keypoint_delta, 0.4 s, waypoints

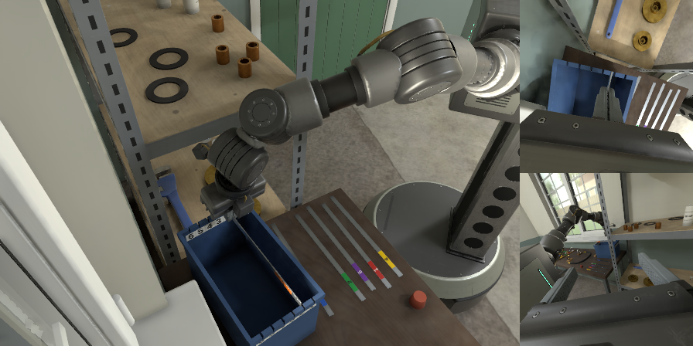R 348 451 1191, -49 7 -87, -87 -2 49, 110. L -77 661 503, -15 97 21, 83 1 56, 1. Camera 1620, -2 73 68, 100 3 0

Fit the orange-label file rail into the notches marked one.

R500500500500500500500500500 L525514517497500498504500503
